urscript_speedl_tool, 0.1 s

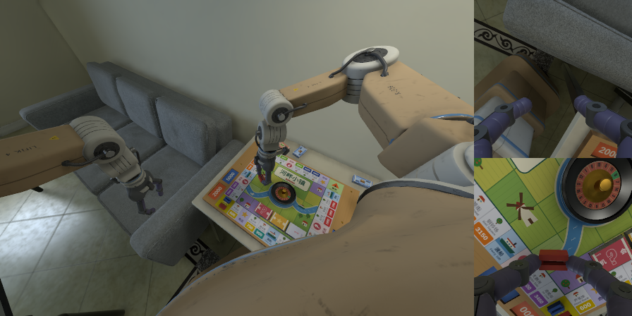R 98 535 337, 0 100 -1, 31 -1 -95, 25, tips 0 -20 145, 0 21 146. L -283 525 231, 0 100 0, 15 0 99, 43, tips 0 30 146, 0 -30 147. Base. Camera 642, 0 78 63, 100 0 0

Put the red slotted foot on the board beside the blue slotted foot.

speedl(in_tool([-0.233, 0.018, 0.001, 0.01, -0.02, -0.68]), a=5) # right
rq_move(235) # right
set_thumb([0.000, 0.000, 0.000]) # right
set_index([0.000, 0.000, 0.000]) # right
speedl(in_tool([0.004, -0.001, 0.001, 0.00, 0.00, 0.00]), a=5) # left
rq_move(167) # left
set_thumb([0.000, 0.000, 0.000]) # left
set_index([0.000, 0.000, 0.000]) # left
set_base([0.000, 0.000, 0.00])
